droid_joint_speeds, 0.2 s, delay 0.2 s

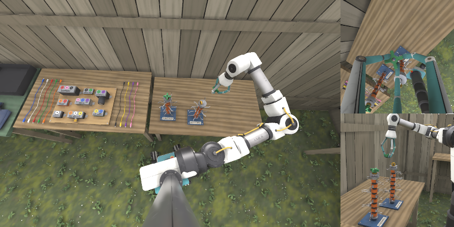R joints 87 88 -70 103 -87 99 27, 421 -465 361, 9 2 -100, -98 20 -9, 28, tips 0 -24 198, 20 11 198, -11 7 196. Torso joints 385. Base. Camera 46 -26 1164, 35 -9 -93, -27 -96 -1

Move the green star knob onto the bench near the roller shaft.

[-0.26, -0.08, -0.15, -0.37, -0.22, -0.40, -0.52, 0.93, 0.000, 0.000, -0.005, -0.005, -0.005, 0.000, 0.000, 0.000, 0.000, 0.000, 0.000, 0.000, 0.00]
